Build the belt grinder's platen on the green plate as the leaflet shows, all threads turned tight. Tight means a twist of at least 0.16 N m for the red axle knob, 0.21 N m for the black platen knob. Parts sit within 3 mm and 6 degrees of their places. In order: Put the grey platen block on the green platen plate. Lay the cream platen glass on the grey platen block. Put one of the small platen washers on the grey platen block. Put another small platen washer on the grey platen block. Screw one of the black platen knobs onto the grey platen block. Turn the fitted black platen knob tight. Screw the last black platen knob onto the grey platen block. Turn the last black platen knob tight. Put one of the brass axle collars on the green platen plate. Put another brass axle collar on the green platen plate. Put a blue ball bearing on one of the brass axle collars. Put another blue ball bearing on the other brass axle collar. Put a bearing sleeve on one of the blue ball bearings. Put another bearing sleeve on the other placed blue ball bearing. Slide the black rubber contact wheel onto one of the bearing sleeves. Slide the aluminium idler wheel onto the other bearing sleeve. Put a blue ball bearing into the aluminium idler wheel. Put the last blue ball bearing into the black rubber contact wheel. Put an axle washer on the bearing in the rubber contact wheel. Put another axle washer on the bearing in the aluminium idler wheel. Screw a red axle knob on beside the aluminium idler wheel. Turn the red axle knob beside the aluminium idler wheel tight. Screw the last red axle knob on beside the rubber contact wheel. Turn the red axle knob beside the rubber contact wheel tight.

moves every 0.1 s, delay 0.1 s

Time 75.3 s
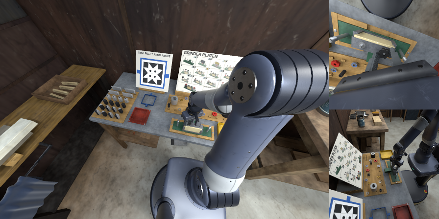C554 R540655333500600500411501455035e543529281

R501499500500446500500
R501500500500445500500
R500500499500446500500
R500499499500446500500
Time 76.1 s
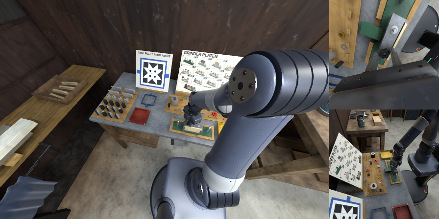C554 R540655333500600501552500414035e543529281

R501500500500445500500
R501499499500444500500
R500499499500446500500
R500500500500445501500
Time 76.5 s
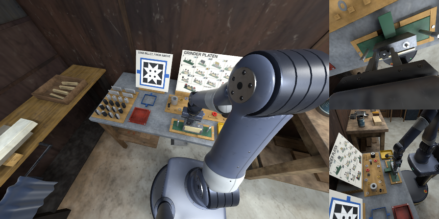C554 R540655333501600500600499493035e543529281

R501500500500446500500
R501499499500446500500
R500499499500445500500
R500500500500446500500
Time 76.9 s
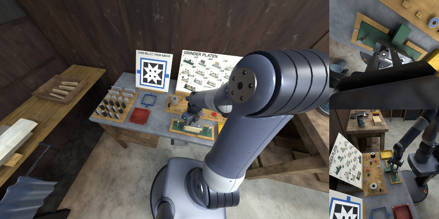C554 R540655333500600500573500569035e543529281

R500500500500445500500
R501500499500444500500
R501499499500446500500
R501499500500446500500
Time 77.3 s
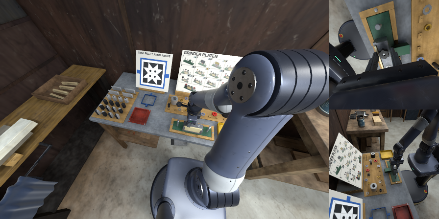C554 R540655333500600500498500600035e543529281

R500500500500447500500
R500500499500456500500
R501499499500469500500
R501499499500484500500
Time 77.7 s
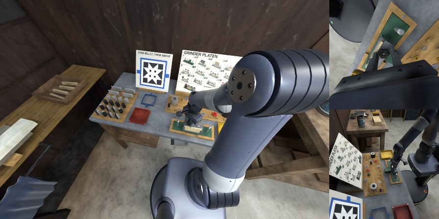C554 R540655333501600500437500577035e543529281

hold
R500500500
R500500500500500500479
hold
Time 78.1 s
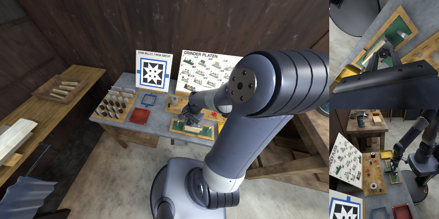C554 R540655333501600500426500567035e543529281

hold
hold
R500500500500504501500
R500500500501523501500
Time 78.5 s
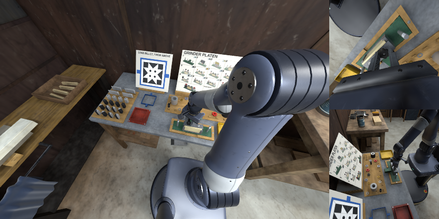C554 R540655333501600500426501567026e543529281

R500500500501544500500
R500500500500553500500
R500500500500555500500
R500500500501555500500
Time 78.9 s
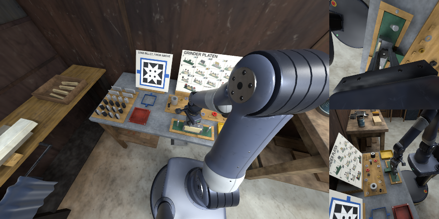C554 R540655333500600500472500596026e543529282

R500500500500554500500
R500500500500555500500
R500500500500556500500
R500500500500555500500
